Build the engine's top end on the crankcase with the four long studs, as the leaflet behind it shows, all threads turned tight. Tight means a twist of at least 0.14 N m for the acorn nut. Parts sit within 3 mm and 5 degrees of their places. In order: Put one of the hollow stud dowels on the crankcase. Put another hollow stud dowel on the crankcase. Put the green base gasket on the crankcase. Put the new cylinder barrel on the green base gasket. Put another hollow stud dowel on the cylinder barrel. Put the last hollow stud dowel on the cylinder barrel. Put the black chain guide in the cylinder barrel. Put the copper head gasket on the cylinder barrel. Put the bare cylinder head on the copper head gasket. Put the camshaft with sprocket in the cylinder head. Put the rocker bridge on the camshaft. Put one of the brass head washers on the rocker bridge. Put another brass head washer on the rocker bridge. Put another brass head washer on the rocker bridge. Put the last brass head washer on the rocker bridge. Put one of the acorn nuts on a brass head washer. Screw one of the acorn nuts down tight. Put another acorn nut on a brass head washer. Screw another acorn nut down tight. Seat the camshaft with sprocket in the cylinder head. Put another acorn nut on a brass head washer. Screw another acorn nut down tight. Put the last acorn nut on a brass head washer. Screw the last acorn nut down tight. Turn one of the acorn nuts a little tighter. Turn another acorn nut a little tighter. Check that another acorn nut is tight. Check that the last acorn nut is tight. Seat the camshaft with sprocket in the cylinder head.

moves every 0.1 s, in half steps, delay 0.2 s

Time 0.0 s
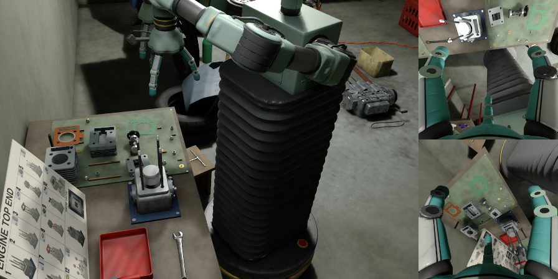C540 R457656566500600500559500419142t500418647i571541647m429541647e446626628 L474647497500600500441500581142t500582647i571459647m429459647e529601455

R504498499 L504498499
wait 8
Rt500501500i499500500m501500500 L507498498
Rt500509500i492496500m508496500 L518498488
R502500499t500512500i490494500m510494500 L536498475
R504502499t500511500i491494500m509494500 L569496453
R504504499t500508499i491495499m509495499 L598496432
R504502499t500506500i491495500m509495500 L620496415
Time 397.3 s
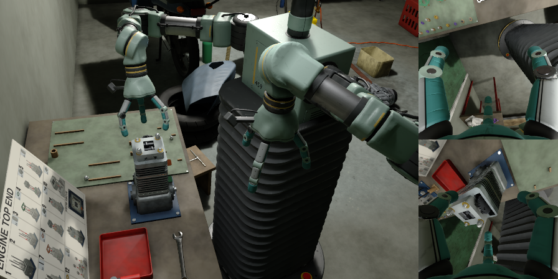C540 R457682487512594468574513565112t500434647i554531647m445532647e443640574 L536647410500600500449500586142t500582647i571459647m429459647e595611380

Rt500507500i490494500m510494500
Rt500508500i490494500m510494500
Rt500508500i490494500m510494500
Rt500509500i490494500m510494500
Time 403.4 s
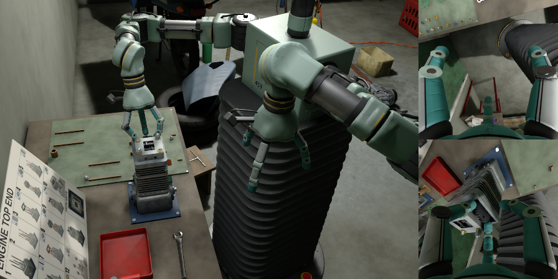C540 R458689484517595472574507567048t500467647i527516647m472516647e442643570 L536647410500600500449500586142t500582647i571459647m429459647e595611380

Rt500503499i497498499m504498499
Rt500508498i492495497m509494497
Rt500512496i488493495m514491494
Rt500514496i487493495m516489493
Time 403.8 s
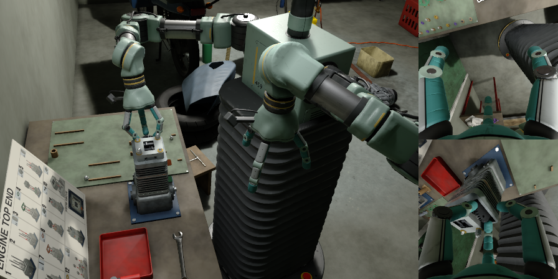C540 R458689484517595472574506567041t500469646i522513645m475515646e442643570 L536647410500600500449500586142t500582647i571459647m429459647e595611380

Rt500510497i494497498m512491495
Rt500504499i505503502m505494498
Ri507504503
R501502504500500500500
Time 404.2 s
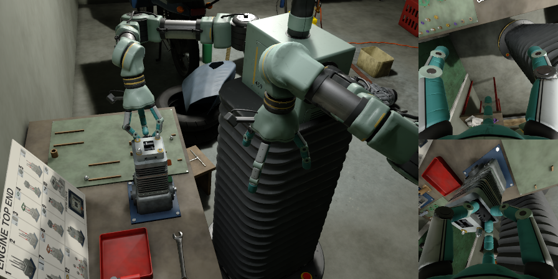C540 R458688484517595472574507567029t500473646i511506641m477515646e442643570 L536647410500600500448500586142t500582647i571459647m429459647e595611380

R501502504500500502500
R503502505499500504500
R503500505499500508500
R506500503497500514500
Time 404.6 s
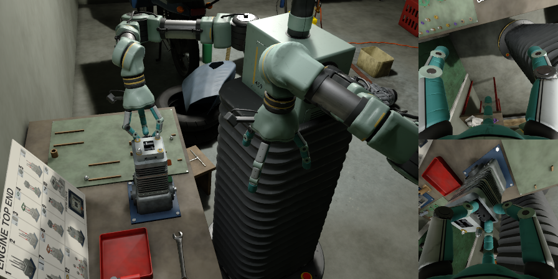C540 R458689484517595472574507567035t500471646i517510644m477514646e442643570 L536647410500600500449500586142t500582647i571459647m429459647e595611380

R506500503496500520500
R507502503496500524500
R507502505495500526500
R507502505495500528500
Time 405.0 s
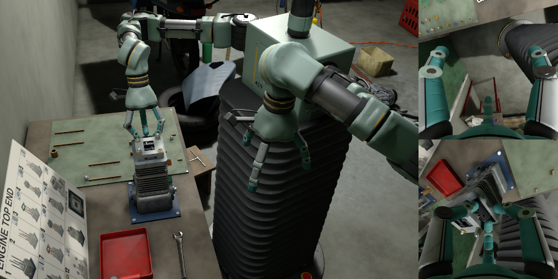C540 R458688484510595470573514567035t500471646i517510644m476514646e442642571 L536647410500600500449500586142t500582647i571459647m429459647e595611380

R506502503495500526500
R506502503496500524500
R506502503497500518500
R503502505497500514500m505495499
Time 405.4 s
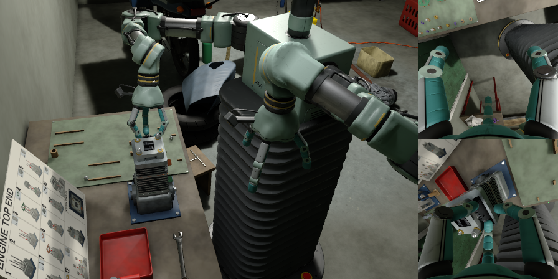C540 R459688485494594467569527566035t500471646i517510644m476514646e442641571 L536647410500600500449500586142t500582647i571459647m429459647e595611380

R502502502498500510500
R502502502
hold
hold
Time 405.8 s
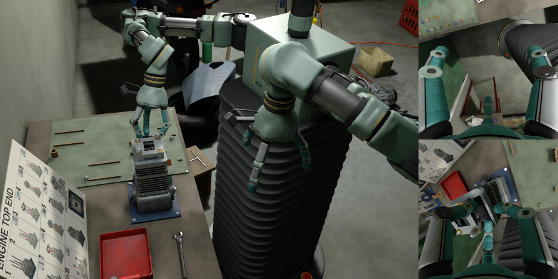C540 R459689485486593465566535566035t500471646i517510644m476514646e442640571 L536647410500600500449500586142t500582647i571459647m429459647e594611380

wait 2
R502502502499500504500
R502502502499500508500
R504502503498500512500m505494498
R504502503497500514500
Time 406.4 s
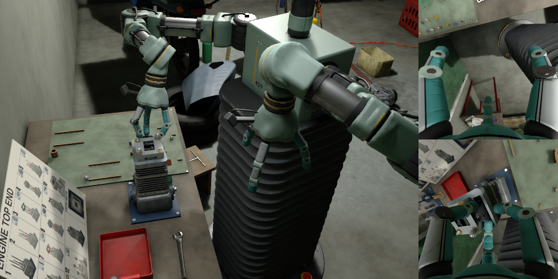C540 R459689485484592465566537566035t500471646i517510644m476514646e442640570 L536647410500600500449500586142t500582647i571459647m429459647e594611380

R502502502498500512500
R502502502498500510500
hold
hold
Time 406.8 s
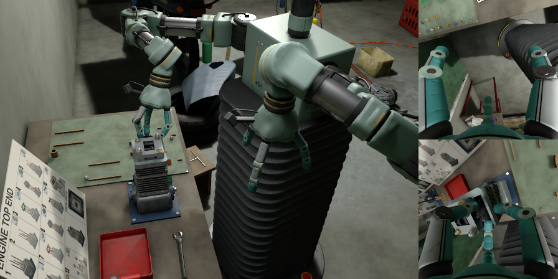C540 R459689485478590463563542565035t500471646i517510644m476514646e442640570 L536647410500600500449500586142t500582647i571459647m429459647e594611380

hold
R502498502500500500500
hold
hold
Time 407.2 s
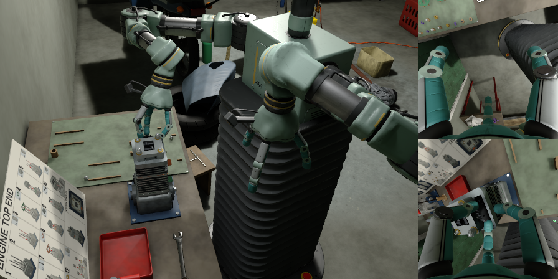C540 R459689485476589462562544565035t500471646i517510644m476514646e442639569 L536647410500600500449500586142t500582647i571459647m429459647e594611380

hold
R502498502
hold
hold
hold
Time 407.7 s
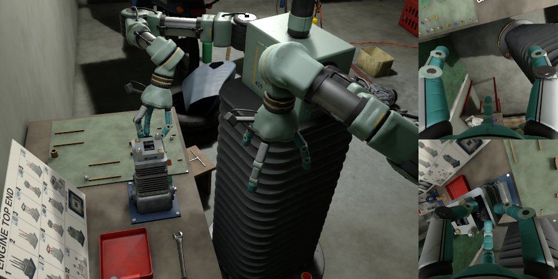C540 R460688485476589462562544565035t500471646i517510644m477513646e442639569 L536647410500600500449500586142t500582647i571459647m429459647e595611380

Rm504495499
Rt500502499m502498499
R500502502t500499500m499500500
Rt500498500i502501500m499501500
Rt500497500i503502500m498501500
Rt500496500i504502500m497502500
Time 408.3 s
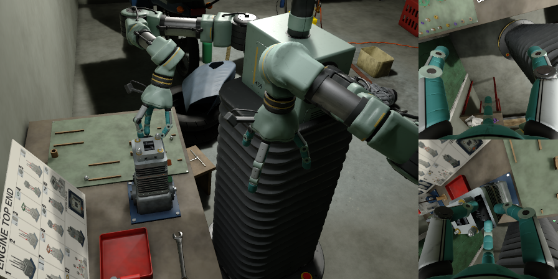C540 R460688485476589462562544565036t500471646i517510644m476514646e442639569 L536647410500600500449500586142t500582647i571459647m429459647e595611380

Ri503502500
Rt500499500i506504501m497502500
Ri507504502
R502496502i507504502
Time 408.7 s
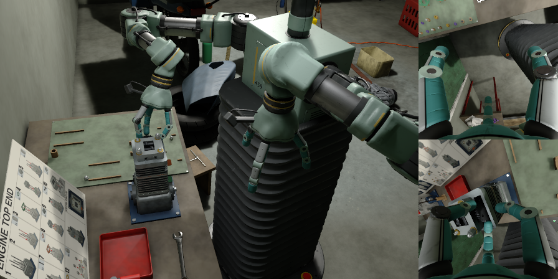C540 R459689485476589462562544565043t500466646i521512644m474515646e442639569 L536647410500600500449500586142t500582647i571459647m429459647e595611380

R504494503m498501501
R505486505i503501501
R509476506
R510466510502500500500
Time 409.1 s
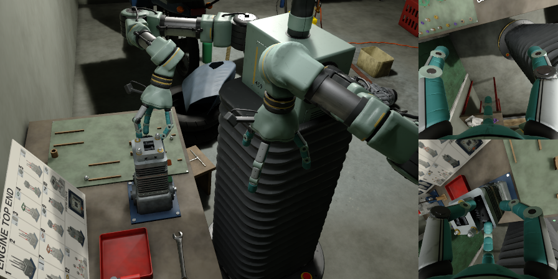C540 R459689485476589462562544565050t500466646i528516646m472516646e442639569 L536647410500600500449500586142t500582647i571459647m429459647e595611380

R514460513507498497500
R511460516516496493500
R509466518525492488500
R506472520532490484500
